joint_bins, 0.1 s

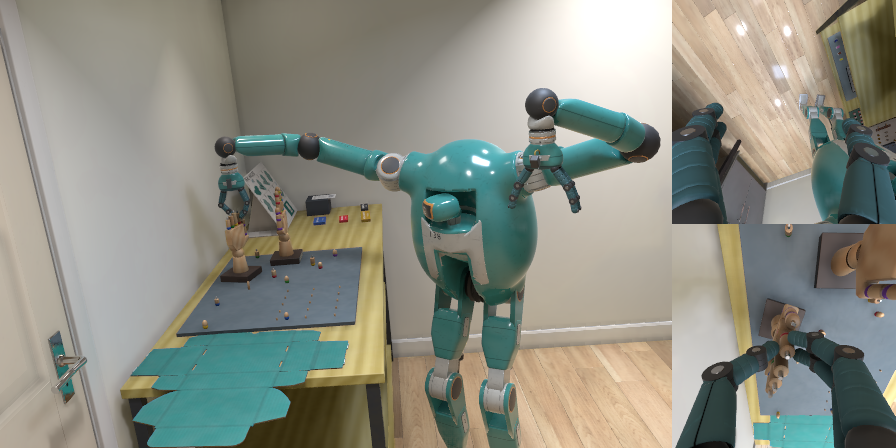R joints 51 109 -45 58 107 -97 -153, 308 -717 1081, -1 0 -100, -55 83 1, 11, tips 0 -14 143, 12 12 144, -12 17 145. L joints 95 92 -50 107 -65 113 -45, 368 348 1178, 0 0 -100, 0 -100 0, 126, tips 0 75 145, 12 -74 147, -12 -74 147. Torso joints 475. Base. Camera 1792 761 1560, -79 -56 -26, -55 82 -11

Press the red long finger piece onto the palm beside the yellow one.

130 127 129 127 126 125 128 25 128 126 128 128 130 129 128 128 128 128 128 128 128 128 128 128 255 128 128 128 128 128 128 128 128 128 128 128 128 128
